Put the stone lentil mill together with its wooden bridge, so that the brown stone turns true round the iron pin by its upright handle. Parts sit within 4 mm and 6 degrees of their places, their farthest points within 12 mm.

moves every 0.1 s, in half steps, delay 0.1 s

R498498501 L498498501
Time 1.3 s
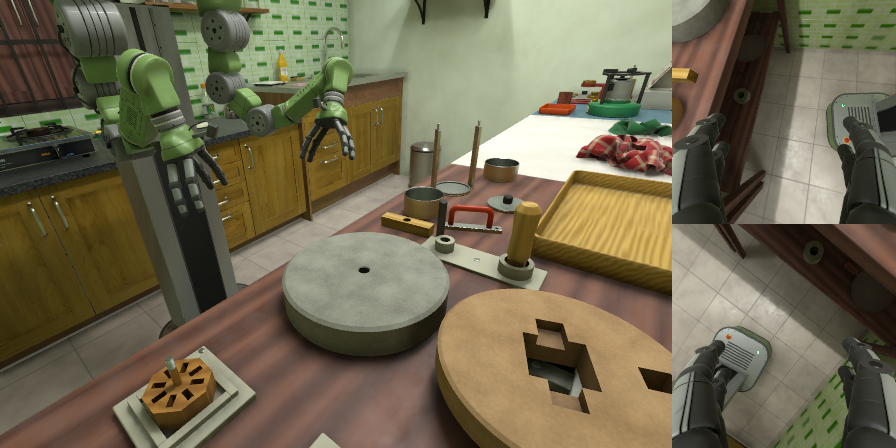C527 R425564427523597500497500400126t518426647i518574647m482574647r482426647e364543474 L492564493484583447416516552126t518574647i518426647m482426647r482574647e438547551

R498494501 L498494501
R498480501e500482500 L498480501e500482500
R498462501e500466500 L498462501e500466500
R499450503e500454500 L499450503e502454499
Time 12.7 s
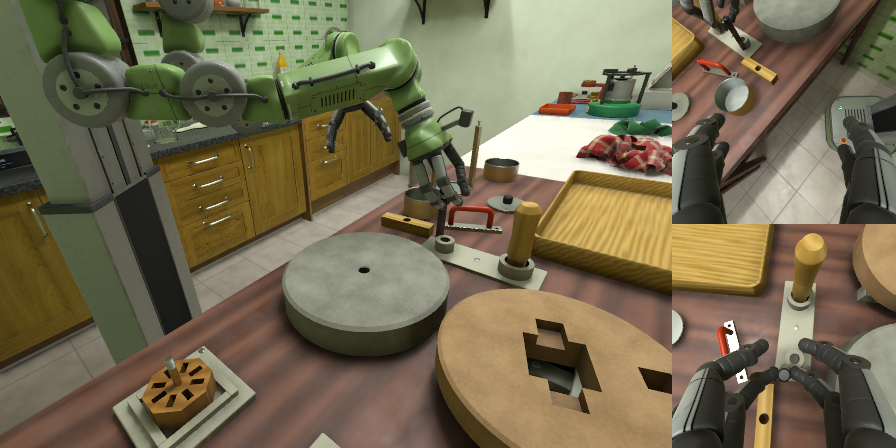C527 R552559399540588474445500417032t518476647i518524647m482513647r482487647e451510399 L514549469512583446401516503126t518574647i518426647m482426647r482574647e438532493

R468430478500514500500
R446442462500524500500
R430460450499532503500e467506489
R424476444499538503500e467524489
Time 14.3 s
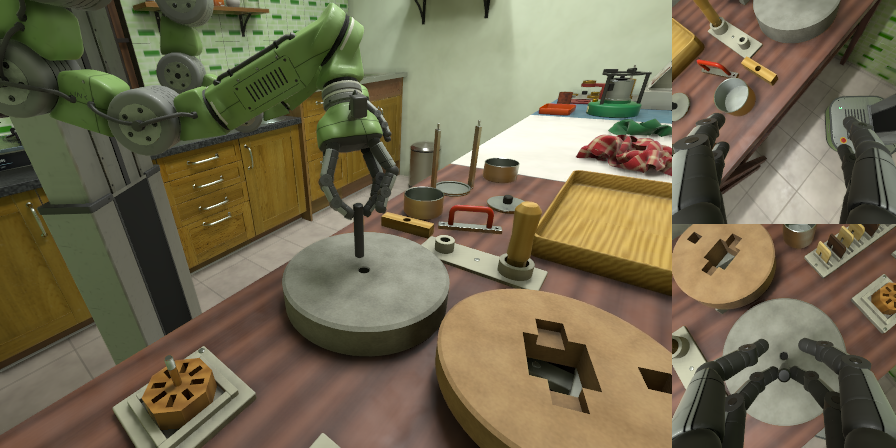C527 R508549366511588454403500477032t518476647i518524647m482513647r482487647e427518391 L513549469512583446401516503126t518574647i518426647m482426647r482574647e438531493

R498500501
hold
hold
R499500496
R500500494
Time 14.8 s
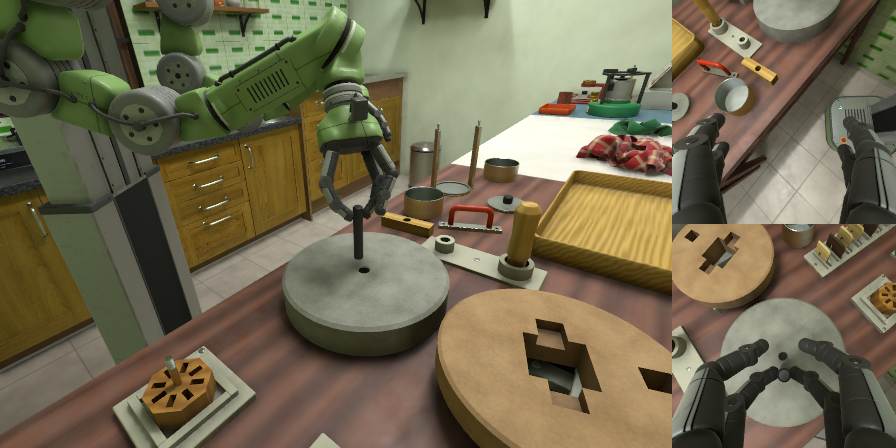C527 R507550366511588453403500477032t518476647i518524647m482513647r482487647e427518391 L513549469512583446401516503126t518574647i518426647m482426647r482574647e438531493

R501502489502500499500
R504504484
R504506480501500497500
R502510480503500497500
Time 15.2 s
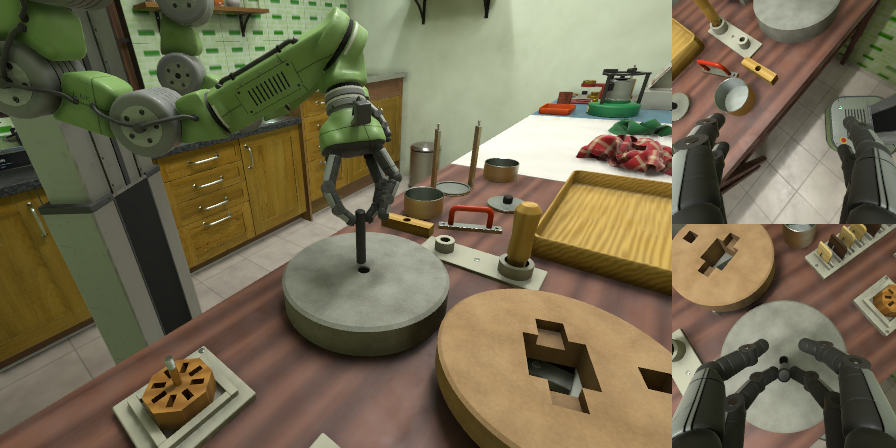C527 R508551364511588454403500477032t518476647i518524647m482513647r482487647e428518391 L513549469512583446401516503126t518574647i518426647m482426647r482574647e438531493

R502510487
R499510496
R498506501
R496506501
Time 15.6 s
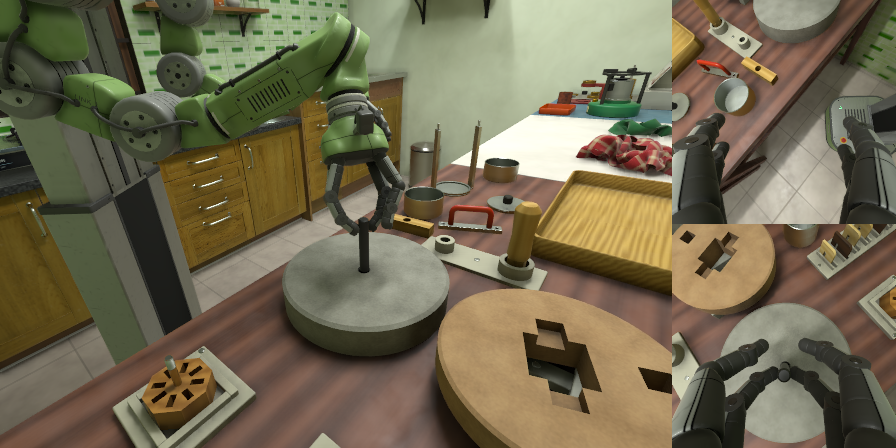C527 R509553362512589455403501477032t518476647i518524647m482513647r482487647e428520390 L513549469512583446401516503126t518574647i518426647m482426647r482574647e438531493

hold
hold
hold
Rm500494498r500506498
R498504501m500499500r500501500
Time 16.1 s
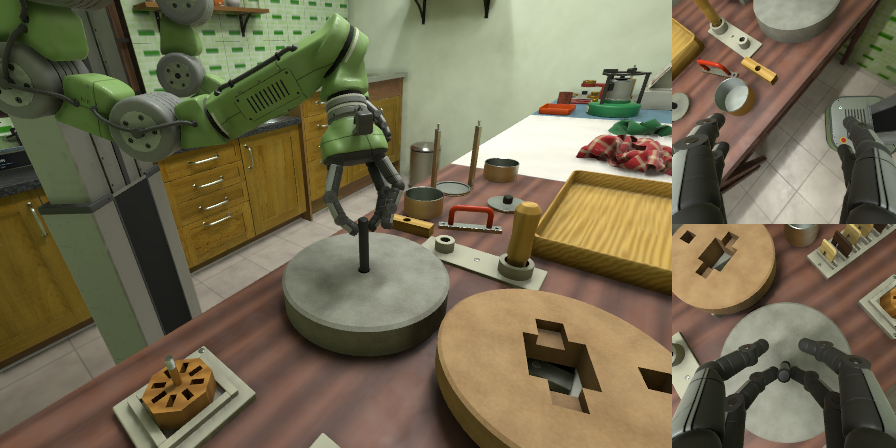C527 R509553362512589455403502477032t518476647i518524647m482513647r482487647e428520390 L513549469512583446401516503126t518574647i518426647m482426647r482574647e438531493

Rt500499500i500501500m500501500r500499500
Rt500498500i500502500m500502500r500498500
Rt500497500i500503500m500502500r500498500
Rt500496500i500504500m500503500r500497500
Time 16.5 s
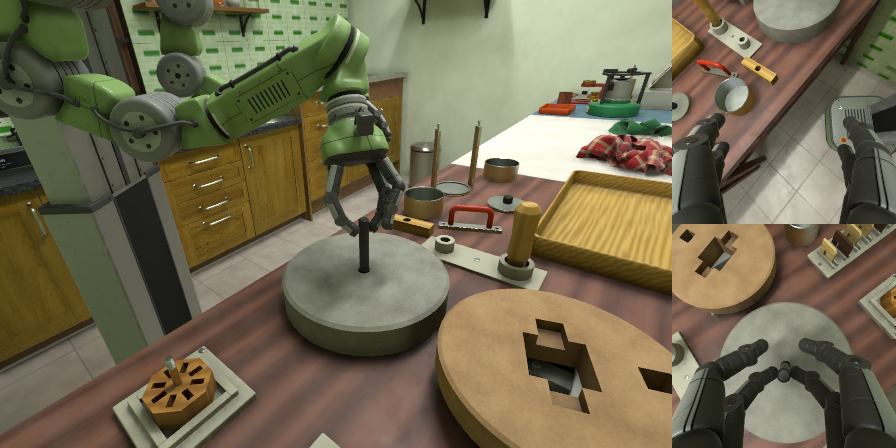C527 R509553362512589455403501477034t518475647i518525647m482515647r482485648e428520390 L513549469512583446401516503126t518574647i518426647m482426647r482574647e438531493

Rm500504500r500496500
Rt500499500i500501500m500507500r500493500
Rt500502500i500498500m500509499r500491499
Rt500503500r500493499
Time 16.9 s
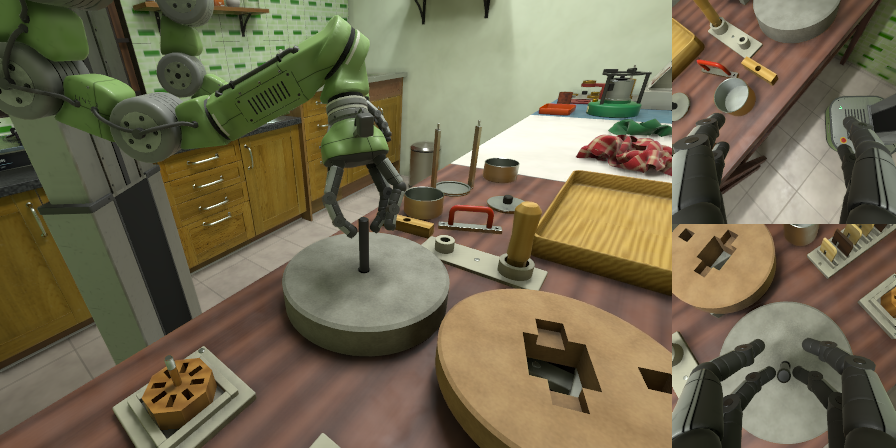C527 R509554362512589455403501477041t518471647i518528647m482519647r482481648e428520390 L513549469512583446401516503126t518574647i518426647m482426647r482574647e438531493

R497498499498500501500
R497498499497500499500
R499500496493500498500
R500500492487500498500
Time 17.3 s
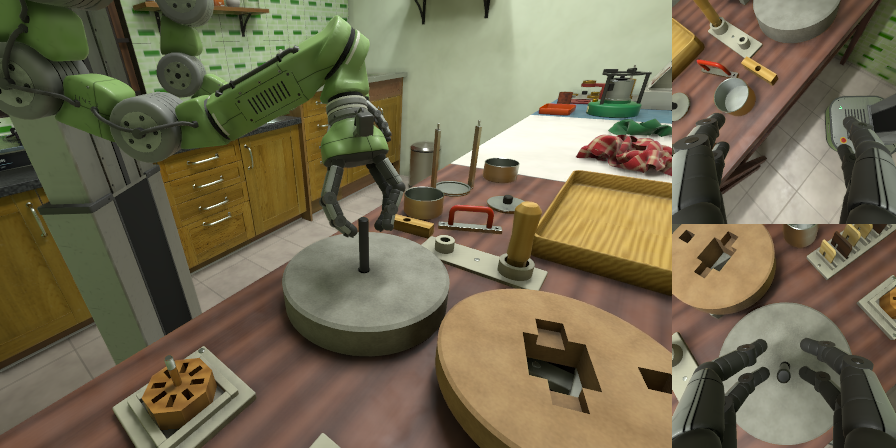C527 R509553362512588454403501477036t518474647i518526647m482525646r482474647e428520390 L513549469512583446401516503126t518574647i518426647m482426647r482574647e438531493

R500500487478500496500
R502502485470500492500
R503504482466500492500
R503502482462500491500
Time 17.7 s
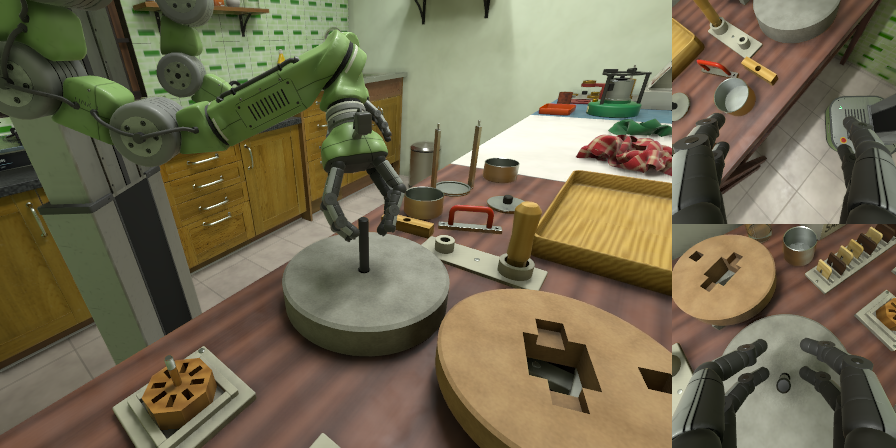C527 R510554359514580442403501477036t518474647i518526647m482526646r482474647e426523391 L513549469512583446401516503126t518574647i518426647m482426647r482574647e438531493

R502502480462500491500
R502502479464500492500
R503502482469500493500
R500502487475500495500
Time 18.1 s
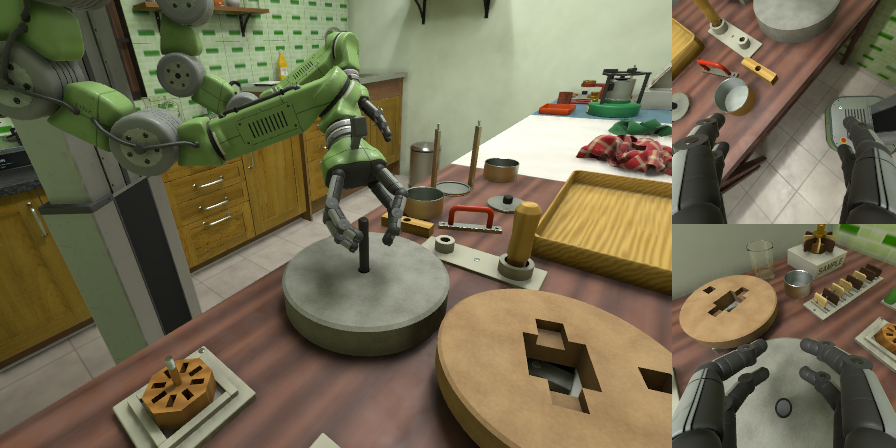C527 R511554354518561423403500477036t518474647i518526647m482526646r482474647e424527392 L513549469512583446401516503126t518574647i518426647m482426647r482574647e438531493

R500502492482500497500
R498500494489500497500
hold
R497498499
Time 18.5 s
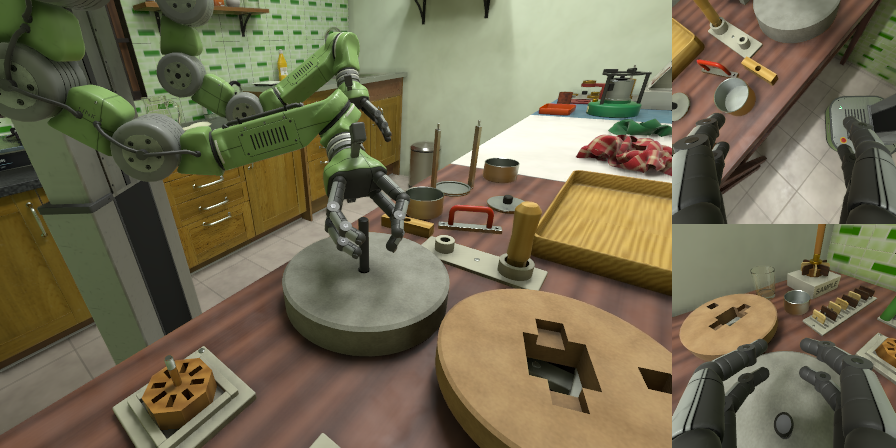C527 R511554352520549415403500477036t518474647i518526647m482526646r482474647e423529392 L513549469512583446401516503126t518574647i518426647m482426647r482574647e438531493

hold
hold
R499500496t500497500i500502500m500503500r500498500
R501502489t500492500i500508500m500508500r500492500
R504502478t500488500i500512500m500512500r500488500
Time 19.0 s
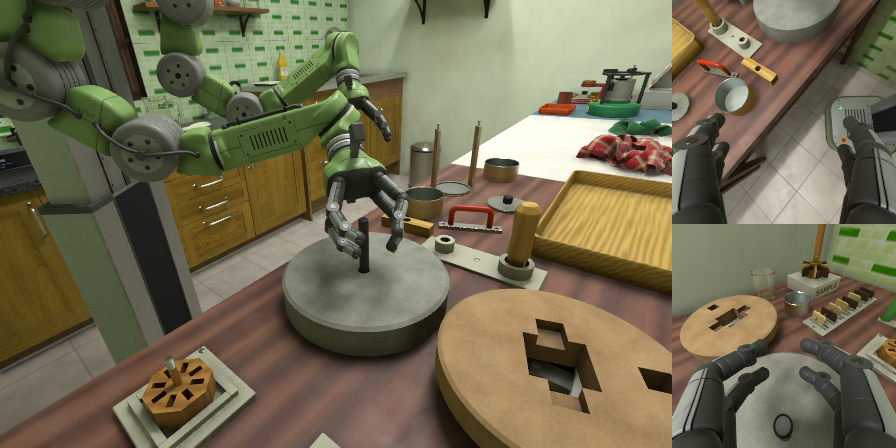C527 R511554351520548415403500477036t518474647i518526647m482526646r482474647e423529392 L513549469512583446401516503126t518574647i518426647m482426647r482574647e438531493

R506504467
R508506458
R507512456
R506518471
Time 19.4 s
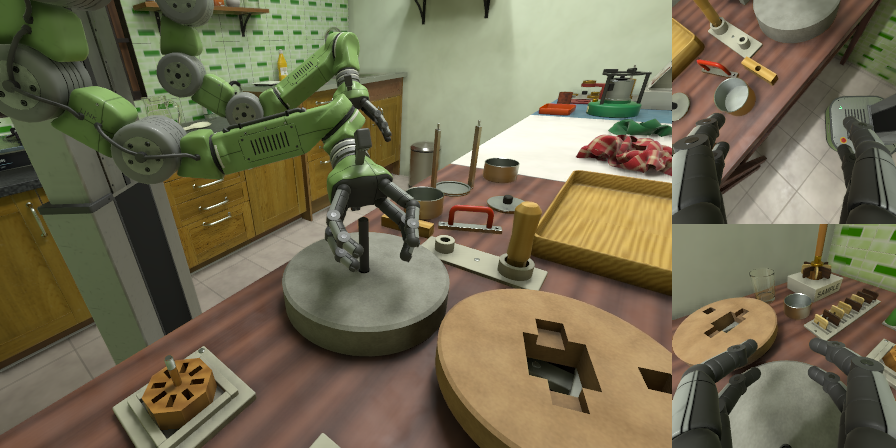C527 R513555345520549415403500477058t518463647i518537647m482537646r482463647e424529391 L513549469512583446401516503126t518574647i518426647m482426647r482574647e438531493

R502524487
R499526498
R498524501
R494532500
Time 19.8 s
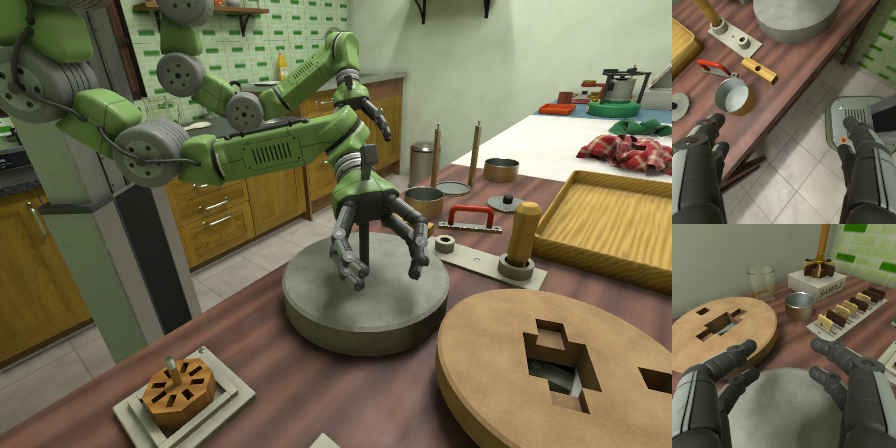C527 R515559341520549415403500477060t518462647i518538647m482538646r482462647e425530391 L513549469512583446401516503126t518574647i518426647m482426647r482574647e438531493

R495536497
R494542495
R492548494
R489554493
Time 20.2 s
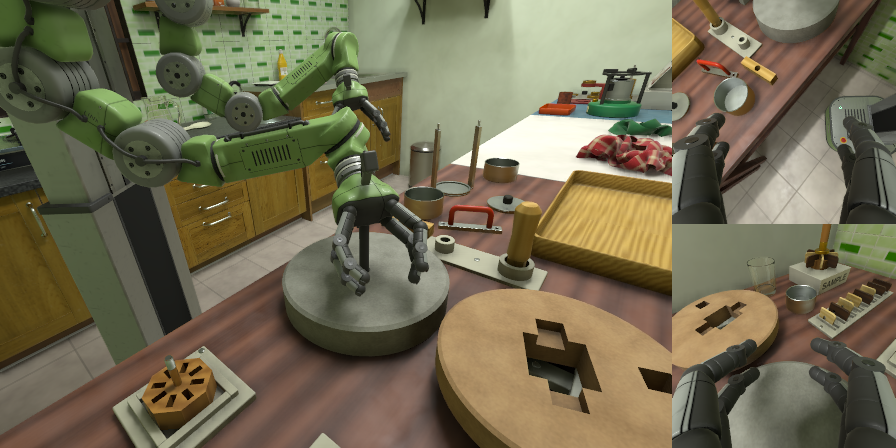C527 R515562342521552417403501477060t518462647i518538647m482538646r482462647e425531391 L513549470512583446401516503126t518574647i518426647m482426647r482574647e438531493

R487556493
R487552493
R487546493
R487540493
